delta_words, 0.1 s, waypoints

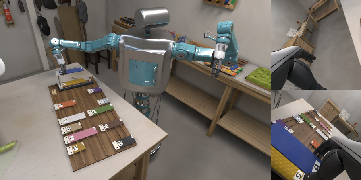R -517 776 1264, 0 100 0, 48 0 -88, 52, tips 15 13 124, 21 80 125, 4 80 125. L 447 487 884, 0 100 0, 23 0 97, 96, tips 15 12 123, 21 -106 124, 4 -106 125. Base. Camera 937, 3 59 81, 100 -5 0

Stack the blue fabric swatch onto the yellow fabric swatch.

R down 11 tipaway 0 close 15t502528495i499482497m500489498 L left 1 tipaway 0 B500500500
